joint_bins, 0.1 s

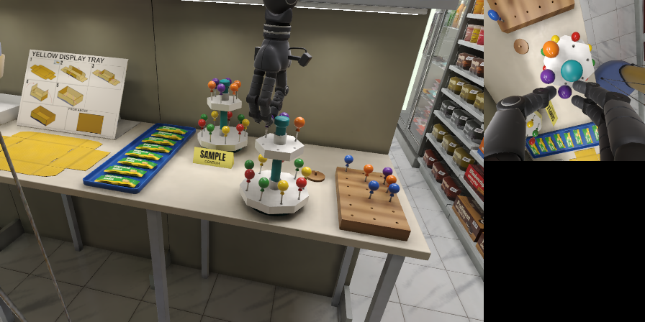R joints 49 107 -74 129 -64 -6 -24, 342 -654 206, 1 0 -100, -72 70 -1, 28, tips 0 -26 177, 15 24 178, -15 24 178. Torso joints 887. Base. Camera -384 -432 464, 87 -19 -46, -19 -98 5

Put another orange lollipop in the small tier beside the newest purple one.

131 130 130 129 124 131 128 46 128 128 128 128 128 128 128 128 128 129 128 128 128
